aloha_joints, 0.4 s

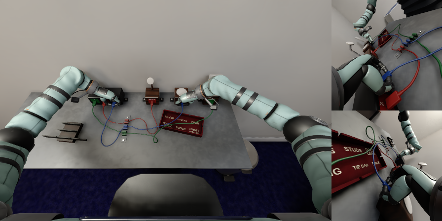R joints 52 45 -53 88 112 -58 -50, 504 -80 28, 19 19 -96, -9 98 17, 1, tips 14 29 90, 16 48 91, 5 38 52. L joints 43 48 -29 72 130 -99 -48, 501 257 29, -5 -10 -99, 4 99 -11, 5, tips 14 -26 90, 15 -49 91, 6 -38 53. Torso joints 243. Base. Head 0 50. Camera 133 1 555, 54 0 -84, 0 -100 0
[0.752, 0.844, -0.510, 1.255, 2.272, -1.727, -0.832, 0.07, 0.014, -0.026, 0.090, 0.015, -0.049, 0.091, 0.006, -0.038, 0.053, 0.902, 0.777, -0.918, 1.537, 1.953, -1.004, -0.878, 0.01, 0.014, 0.029, 0.090, 0.016, 0.048, 0.091, 0.005, 0.038, 0.052, 0.243, 0.000, 0.000, 0.000, -0.002, 0.871]

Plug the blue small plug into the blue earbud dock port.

[0.757, 0.840, -0.511, 1.248, 2.273, -1.729, -0.832, 0.00, 0.013, -0.035, 0.086, 0.018, -0.040, 0.085, 0.006, -0.038, 0.053, 0.907, 0.771, -0.917, 1.524, 1.961, -1.011, -0.884, 0.00, 0.016, 0.050, 0.078, 0.021, 0.026, 0.069, 0.005, 0.038, 0.052, 0.243, 0.000, 0.000, 0.000, -0.001, 0.871]
